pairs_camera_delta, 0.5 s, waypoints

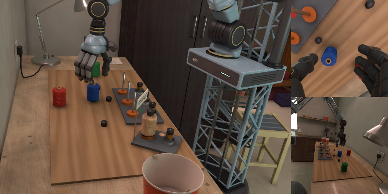R -213 -93 1298, -11 91 40, -57 27 -78, 88, tips 0 -63 176, 30 50 178, 0 48 178, -30 50 178. Camera 623, 11 -91 -41

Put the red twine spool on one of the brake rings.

position x=-80 y=+6 z=-15 rotation rx=+0.0 ry=-0.1 rz=+0.0 grip=-21 thumb thumb_x=+0 thumb_y=+14 thumb_z=+0 index index_x=+0 index_y=-7 index_z=+0 middle middle_x=+0 middle_y=-6 middle_z=+0 ring ring_x=+0 ring_y=-7 ring_z=+0
